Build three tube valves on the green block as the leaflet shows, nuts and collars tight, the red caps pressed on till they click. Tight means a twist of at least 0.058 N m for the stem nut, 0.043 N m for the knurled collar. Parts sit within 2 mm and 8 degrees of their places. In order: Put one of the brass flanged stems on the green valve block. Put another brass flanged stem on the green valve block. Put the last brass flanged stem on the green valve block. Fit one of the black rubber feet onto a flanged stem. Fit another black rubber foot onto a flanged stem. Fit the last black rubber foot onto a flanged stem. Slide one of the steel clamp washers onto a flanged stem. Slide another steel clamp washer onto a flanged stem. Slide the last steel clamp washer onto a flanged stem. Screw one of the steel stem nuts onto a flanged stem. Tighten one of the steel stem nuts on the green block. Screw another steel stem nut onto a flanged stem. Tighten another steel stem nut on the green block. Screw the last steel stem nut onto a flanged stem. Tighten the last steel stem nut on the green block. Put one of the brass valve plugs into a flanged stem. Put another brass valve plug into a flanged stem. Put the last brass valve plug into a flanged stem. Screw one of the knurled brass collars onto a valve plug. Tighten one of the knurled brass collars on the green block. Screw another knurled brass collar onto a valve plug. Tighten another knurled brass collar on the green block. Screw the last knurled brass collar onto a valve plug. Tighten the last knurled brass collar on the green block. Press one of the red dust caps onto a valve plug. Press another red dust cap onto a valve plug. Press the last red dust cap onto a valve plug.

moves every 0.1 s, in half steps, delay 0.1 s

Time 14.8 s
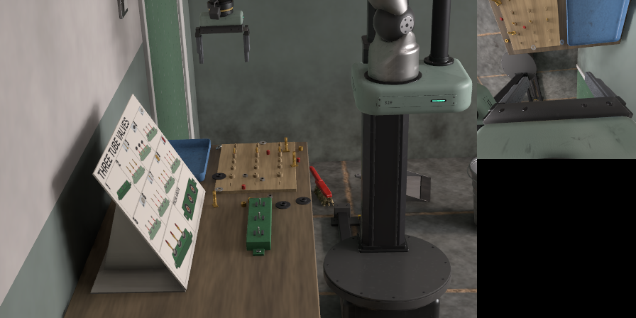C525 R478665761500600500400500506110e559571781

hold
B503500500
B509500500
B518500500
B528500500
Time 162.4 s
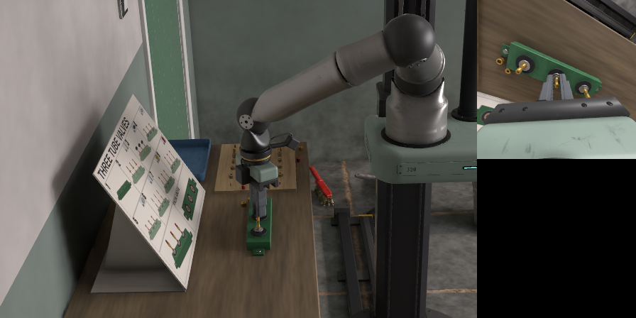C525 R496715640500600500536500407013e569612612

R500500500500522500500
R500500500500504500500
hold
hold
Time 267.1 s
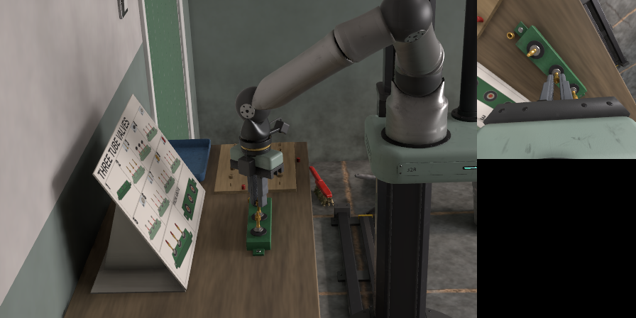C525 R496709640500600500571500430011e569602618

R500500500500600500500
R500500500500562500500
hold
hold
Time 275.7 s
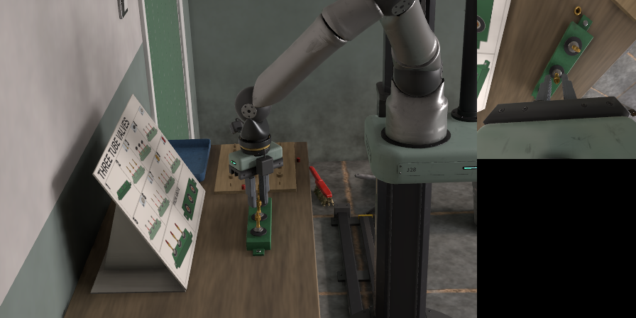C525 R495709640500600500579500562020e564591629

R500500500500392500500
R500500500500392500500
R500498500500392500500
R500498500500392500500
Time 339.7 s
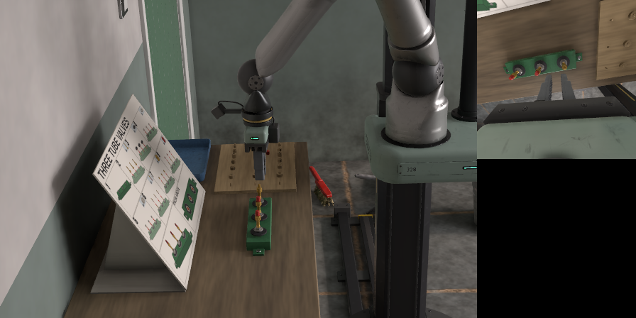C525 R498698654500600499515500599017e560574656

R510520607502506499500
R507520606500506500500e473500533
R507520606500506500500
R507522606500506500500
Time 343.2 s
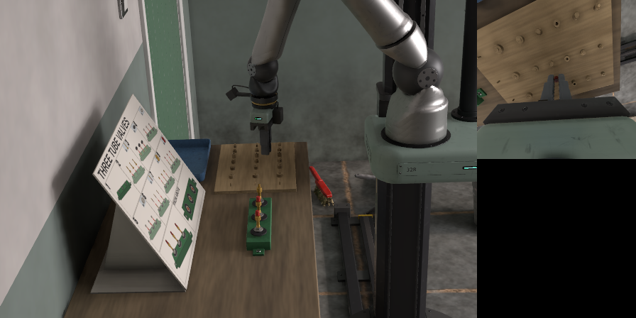C525 R502714717499600500530500595008e537578685

R490478405
R489480403
R489480403
R490478405
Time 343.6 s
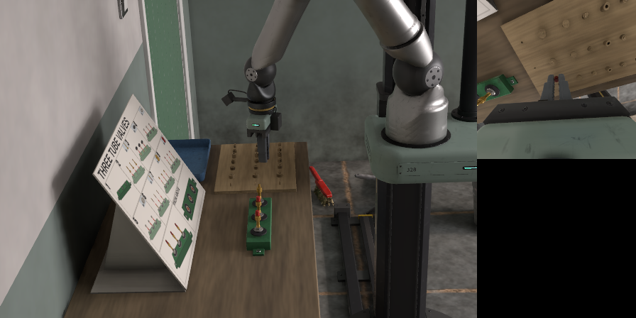C525 R500709696500600500530500595008e545575672

R490478405e535498447
R490480405
R490480405
R489480408
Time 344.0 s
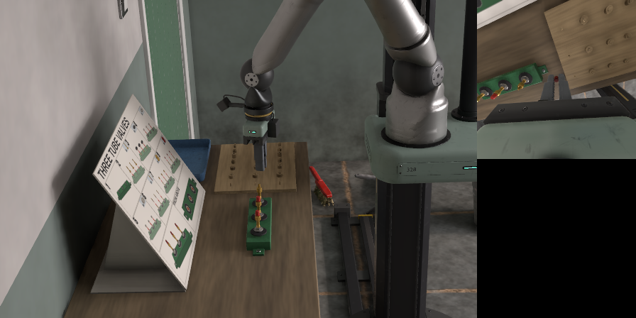C525 R498704674500600500530500595008e553575661

R493482422
R495486442
R495492470
hold
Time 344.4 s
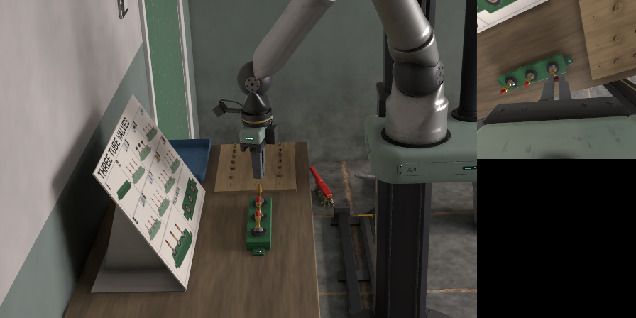C525 R497700657500600500530500595008e559575654

R500500500
hold
hold
R500512500
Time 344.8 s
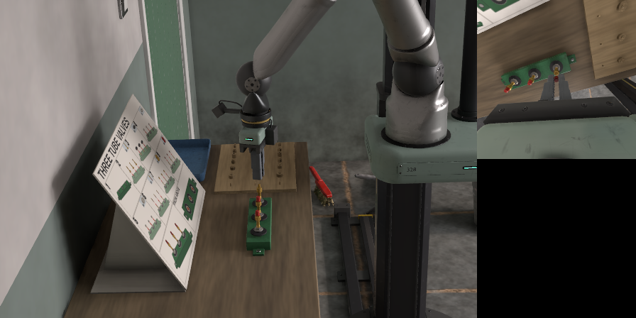C525 R496700656500600500530500595008e559576654

R502522499
R502522499
R500516500
hold
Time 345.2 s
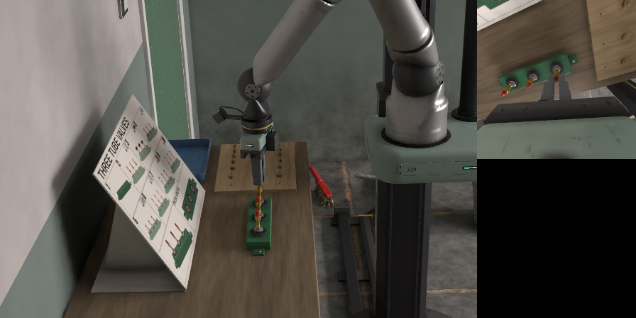C525 R497704656500600500530500595008e557577652

R500502500
hold
hold
R500506500
R500512500
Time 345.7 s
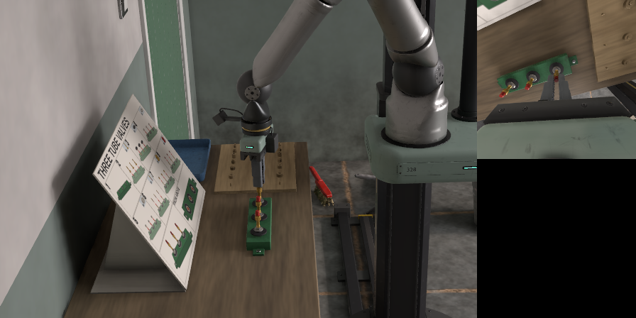C525 R497705656500600500530500595008e556578652

R500514500
R500514500
R500516500
hold
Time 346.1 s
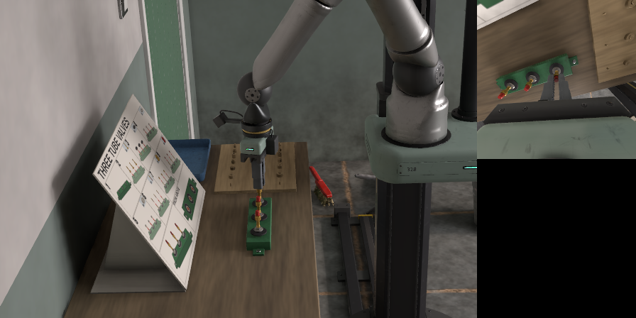C525 R496706656499600500530500595008e555578652

hold
R500504500
R500498500
hold
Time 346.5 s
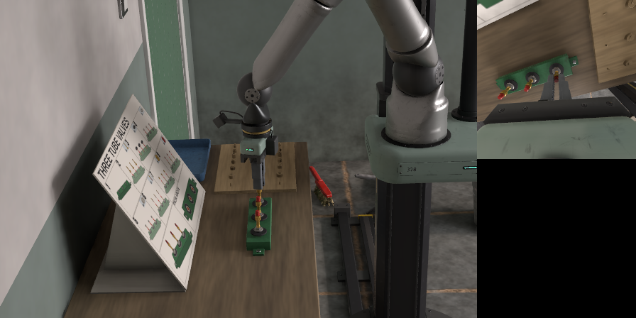C525 R497706656500600500530500596008e555578652

R500498500500500500510
R500498500500500500508
hold
hold
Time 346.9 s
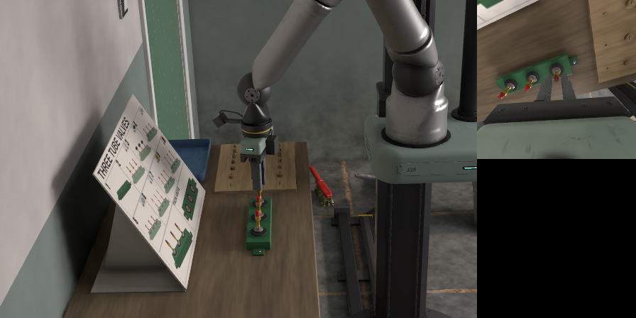C525 R497706656500600500530500596018e555578652

R500496500
R500476500
R500454500
R500434500
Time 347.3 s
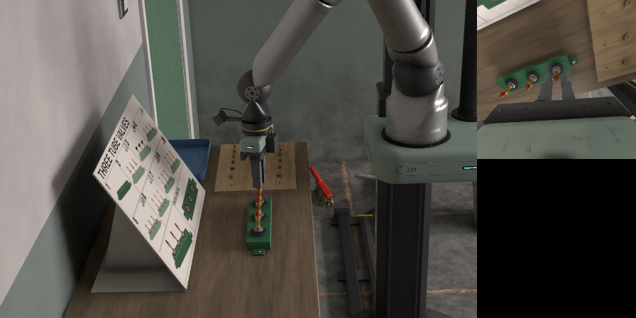C525 R496704656500600500530500595016e557577653

R500420500500500500534
R500414500
R500418500
R500436500
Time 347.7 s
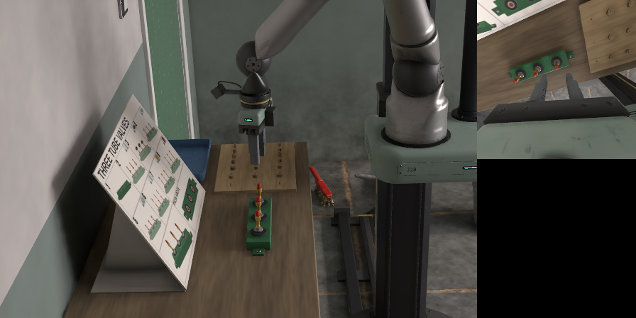C525 R497687656499600500530501595050e566570660

R500454500
R500476500
hold
R500500500
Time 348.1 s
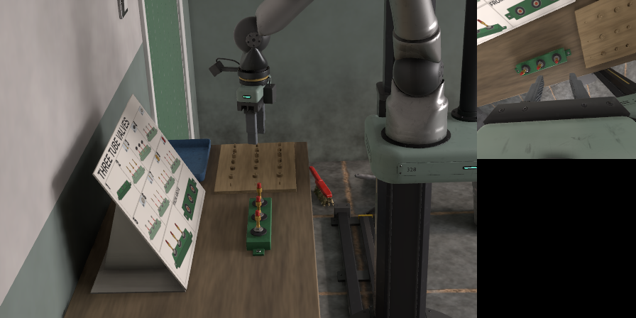C525 R497676656499600500530500595050e572567665

hold
hold
hold
hold
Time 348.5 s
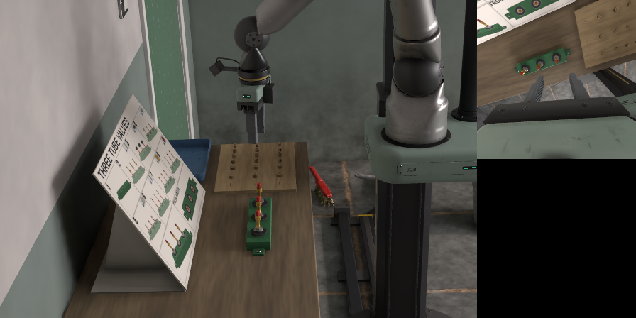C525 R497676656499600500530500595050e572567665

hold
hold
hold
hold
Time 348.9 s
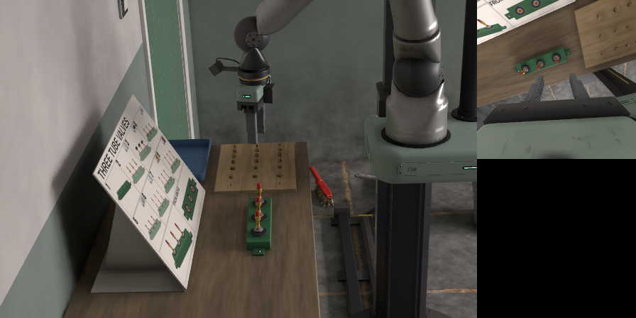C525 R497676656499600500530500595050e572567665

done
